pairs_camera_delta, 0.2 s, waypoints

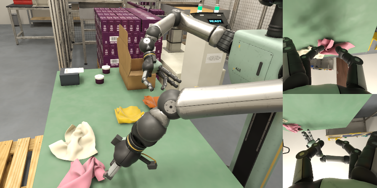R 69 -30 908, 18 89 -41, 97 -9 23, 31, tips 0 -25 145, 23 101 130, 0 24 146, -23 101 131. L -97 235 651, -53 65 54, -30 45 -84, 29, tips 0 24 145, 23 -99 132, 0 -23 147, -23 -100 131. Base. Camera 587, 4 -88 -48

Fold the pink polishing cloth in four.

R: position x=+0 y=+0 z=+0 grip=+1 thumb thumb_x=+0 thumb_y=+0 thumb_z=+0 index index_x=+0 index_y=+1 index_z=-1 middle middle_x=+0 middle_y=+1 middle_z=+0 ring ring_x=+0 ring_y=+2 ring_z=-2 | L: position x=-8 y=+9 z=+7 grip=+1 thumb thumb_x=+0 thumb_y=+0 thumb_z=+0 index index_x=+0 index_y=-3 index_z=-3 middle middle_x=+0 middle_y=+0 middle_z=+0 ring ring_x=+0 ring_y=-3 ring_z=-3 | base forward=+0 left=+0 turn_left=+0.0
